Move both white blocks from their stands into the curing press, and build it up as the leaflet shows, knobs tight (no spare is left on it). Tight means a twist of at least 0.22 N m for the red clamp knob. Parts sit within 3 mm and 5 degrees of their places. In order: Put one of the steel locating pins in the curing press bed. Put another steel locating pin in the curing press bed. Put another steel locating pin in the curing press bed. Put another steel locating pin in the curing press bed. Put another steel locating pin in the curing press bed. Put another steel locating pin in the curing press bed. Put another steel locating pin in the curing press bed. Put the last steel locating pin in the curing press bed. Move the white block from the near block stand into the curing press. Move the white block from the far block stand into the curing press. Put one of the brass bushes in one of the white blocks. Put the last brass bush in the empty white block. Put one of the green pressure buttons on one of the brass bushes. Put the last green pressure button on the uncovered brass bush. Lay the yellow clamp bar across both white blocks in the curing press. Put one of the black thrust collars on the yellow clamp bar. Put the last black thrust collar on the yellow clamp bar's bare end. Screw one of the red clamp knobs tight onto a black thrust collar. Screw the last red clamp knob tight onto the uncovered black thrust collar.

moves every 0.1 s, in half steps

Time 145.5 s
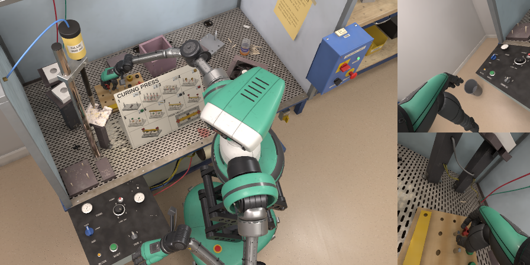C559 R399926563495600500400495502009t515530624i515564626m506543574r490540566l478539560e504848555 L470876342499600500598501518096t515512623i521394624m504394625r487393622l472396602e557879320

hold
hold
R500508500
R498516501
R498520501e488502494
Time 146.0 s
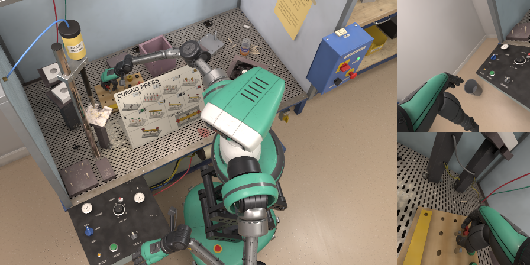C559 R399927562495600500400495502009t515530624i515564626m506543574r490540566l478539560e503849554 L470876342499600500598501518096t515512623i521394624m504394625r487393622l472396602e557879320

R498518501
R500514500
R502510499
hold
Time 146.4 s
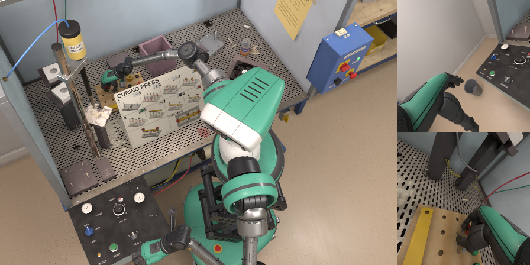C559 R399931563495600500400495502009t515530624i515564626m506543574r490540566l478539560e501849554 L470876342499600500598501518096t515512623i521394624m504394625r487393622l472396602e557880320

R500500500
Rt500503500i501496500
Rt500505500i501494500
Ri501493500
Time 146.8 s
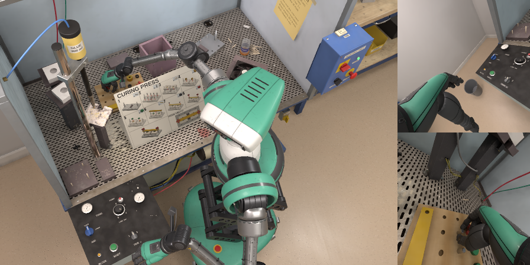C559 R399931563495600500400495502005t516532624i516561626m506543574r490540566l478539560e501849554 L470876342499600500598501518096t515512623i521394624m504394625r487393622l472396602e557880320

Rt499505500i500493500
Rt499505500i500493500
Rt500501500i501496499
Rt501506498i502492497m500500499r500500499l500500499
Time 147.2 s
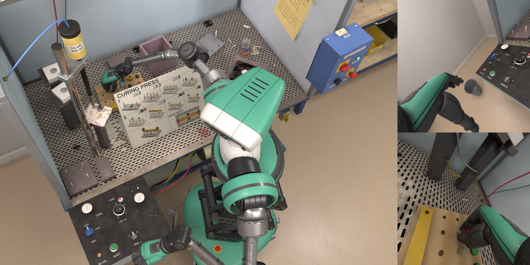C559 R398931562495600500400495502000t515535625i516556627m506543574r490540566l478539560e501849554 L470876342499600500598501518096t515512623i521394624m504394625r487393622l472396602e557880320

Rt501511496i502488495m500500497r500500497l501500497
Rt502514495i502487495
R500496500m500500497r500500497l501501497
R500490500m500500497r500500497l501501497
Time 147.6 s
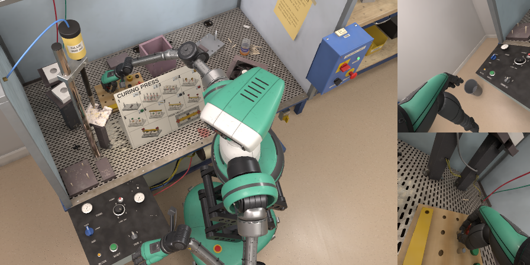C559 R398931563495600500400495502000t515536624i517555626m506543570r490540562l479540556e501849554 L470876342499600500598501518096t515512623i521394624m504394625r487393622l472396602e557880320

R500482500m500500497r500500497
R502474499m500500497r500500497l500500498
R505458496
R512442496500502500500m500500497r500501497l500500498
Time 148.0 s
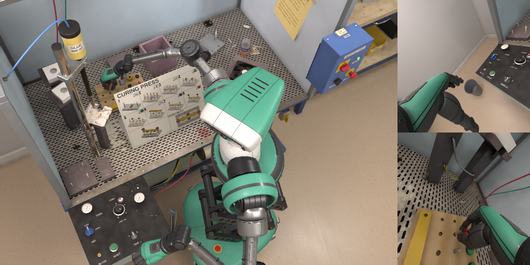C559 R399924562494600500400494502000t515536624i517555626m506543567r490540559l479540553e503847555 L470876342499600500598501518096t515512623i521394624m504394625r487393622l472396602e557880320

R526424497500506500500
R542412502500512500500m500500497l500501498
R561408512499520498500m500501498r499501499
R576416521499526498500
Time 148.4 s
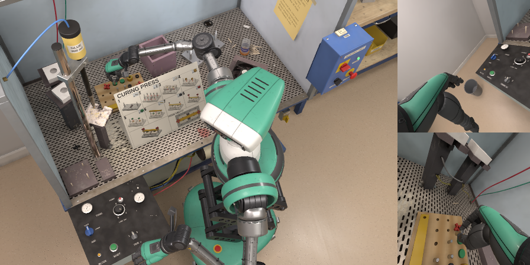C559 R409907564494600501401494513000t515536624i517555626m506544564r490542557l479541551e516842560 L470876342499600500598501518096t515512623i521394624m504394625r487393622l472396602e557880320

R589430534499530498500
R595444538499534498500t503512496m500501499r500501499l500501500
R601456545499536498500e599492508
R603466548499538498500
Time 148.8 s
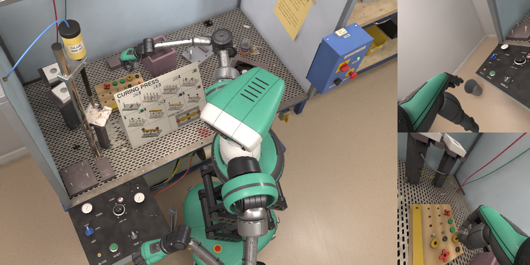C559 R428896572494600502407494536000t516536624i517555626m506545563r490542556l478542551e536839564 L470876342499600500598501518096t515512623i521394624m504394625r487393622l472396602e557879320

R605476554499538498500
R607484555499538498500
R605490557499540498500
R605494557499540498500e579496480
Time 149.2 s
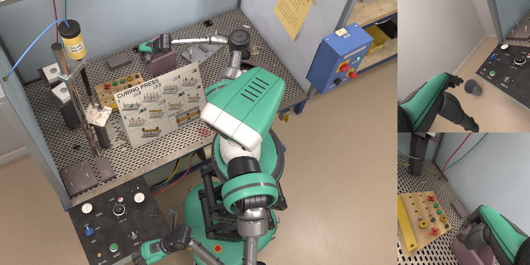C559 R449893583495600503420494560000t516536624i517555626m506545563r490542556l478542551e554837561 L470876342499600500598501518096t515512623i521394624m504394625r487393622l472396602e557879320

R605500559500540497500e576498477
R605502559500540497500e570498475
R602506559499540498500e561494474
R602510559499540498500e557496472
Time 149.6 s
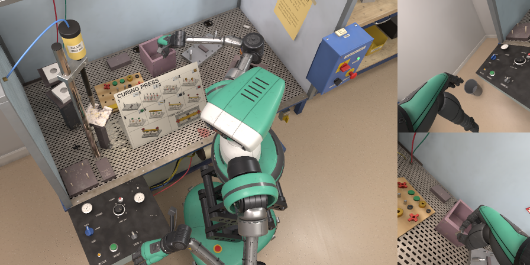C559 R470894595496600503440495580000t516536624i517555626m506545563r490542556l478542551e568836556 L470876342499600500598501518096t515512623i521394624m504394625r487393622l472396602e557879320

R600512560500538500500e551496471
R600514563502538499500e545498474
R600516563502540499500e540498476
R599520562499540498500e534500478
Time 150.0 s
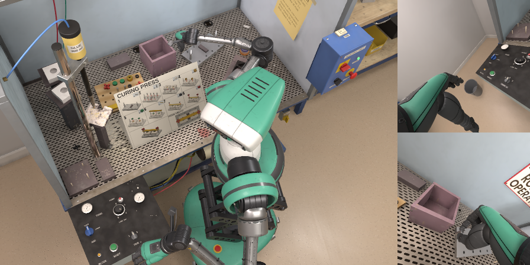C559 R487896606497600504460495592000t516536624i517555626m506545563r490542556l478542551e578836551 L470876342499600500598501518096t515512623i521394624m504394625r487393622l472396602e557879320

R597522563500540500500e526504481
R596524564500538500500e519506485
R596528564502538499500e514506489
R596532564500538497500e508510494
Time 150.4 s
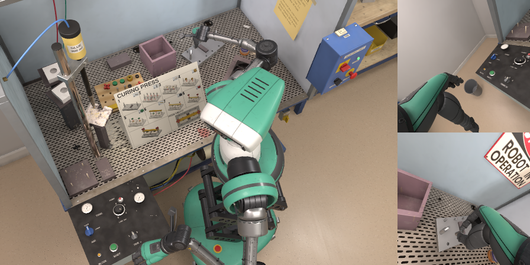C559 R509902621499600505490495599000t516536624i517555626m506545563r490542556l478542551e583837547 L470876342499600500598501518096t515512623i521394624m504394625r487393622l472396602e557880320

R591532565502538499500
R590536566500538500500
R587542566500536500500
R583546567502536499500
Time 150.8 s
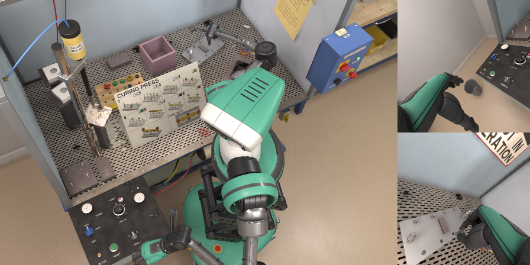C559 R527910634500600504516496599000t516536624i517555626m506545563r490542556l478542551e582840548 L470876342499600500598501518096t515512623i521394624m504394625r487393622l472396602e557880320

R573548565502532499500
R562550561502528499500
R543546550502522499500
R526540538502514499500
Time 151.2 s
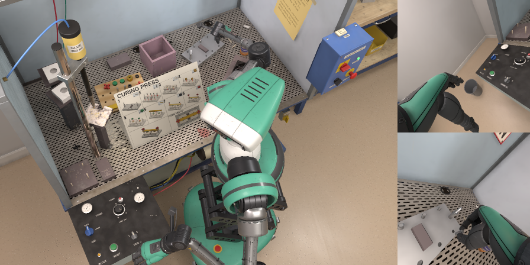C559 R539920646501600504534496594000t516536624i517555626m506545563r490542556l478542551e577845552 L470876342499600500598501518096t515512623i521394624m504394625r487393622l472396602e557880320

R510532525502508499500
R503526516t503513495r500501499
R498514507
R498506504
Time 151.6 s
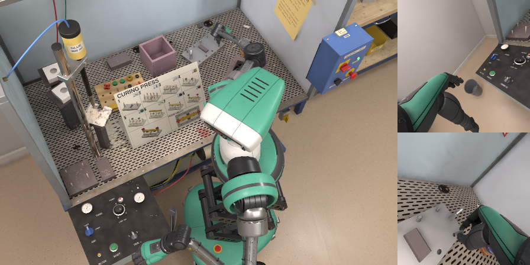C559 R540925649502600505536495593000t516536624i517555626m506545563r490543556l478542551e572848554 L470876342499600500598501518096t515512623i521394624m504394625r487393622l472396602e557880320

hold
hold
hold
R499504498
R499508498
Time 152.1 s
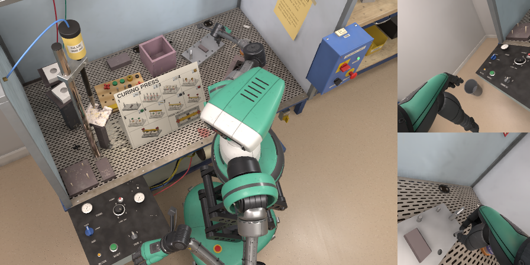C559 R540926649502600505536495593000t516536624i517555626m506545563r490543556l478542551e572848554 L470876342499600500598501518096t515512623i521394624m504394625r487393622l472396602e557880320

R500510500
R503508500
R503508500
R503508500
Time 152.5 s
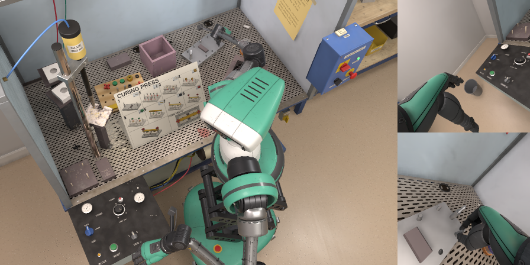C559 R540927649502600505536495593000t516536624i517555626m506545563r490543556l478542551e572849554 L470876342499600500598501518096t515512623i521394624m504394625r487393622l472396602e557880320

hold
hold
hold
R500504500
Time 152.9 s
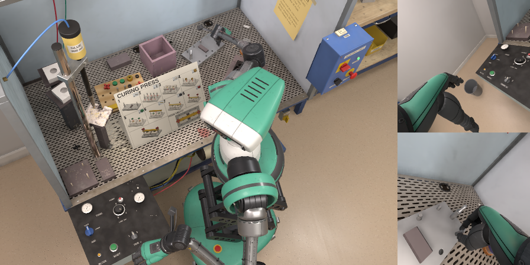C559 R540928649502600505536495593000t516536624i517555626m506545563r490543556l478542551e571849554 L470876342499600500598501518096t515512623i521394624m504394625r487393622l472396602e557880320

R500508500
R500512500
R500512500t502509497i501491496
R499508498t501503499i500497499
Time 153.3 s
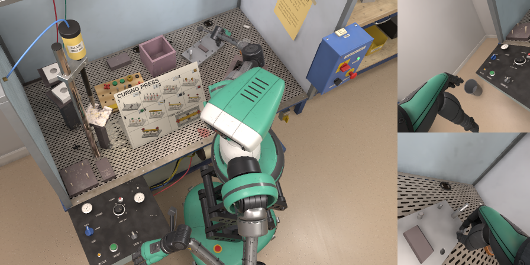C559 R540930649502600505536495593000t516535624i517555626m506545563r490543556l478542551e571850554 L470876342499600500598501518096t515512623i521394624m504394625r487393622l472396602e557880320

Rt500499500i500501500
R500500500t500499500i500501500
Rt500498500i500502500
Rt500498500i500502500
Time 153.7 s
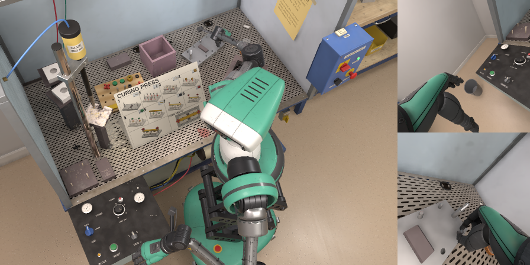C559 R540931649502600505536495593003t516533624i516558626m506545563r490543556l478542551e570851554 L470876342499600500598501518096t515512623i521394624m504394625r487393622l472396602e557880320

Rt500495500i500506500m500500502r500499501l500499501
Rt499496500i499506499m500501504r500499502l500500503
Rt499498500m500500505r500498506l500499504
Ri499502500m500498507r500499504
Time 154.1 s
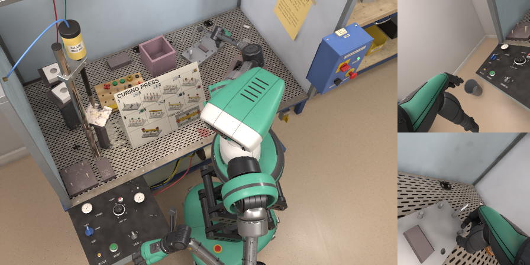C559 R540931649502600505536495593010t515529624i516563625m506546567r490542559l478541554e570851554 L470876342499600500598501518096t515512623i521394624m504394625r487393622l472396602e557880320

R500498500r500499507l501498505
R500488500m500499504r500499505l501498503
R499476498m500500502r500499503l501499503
R495462497m500500502r500500502
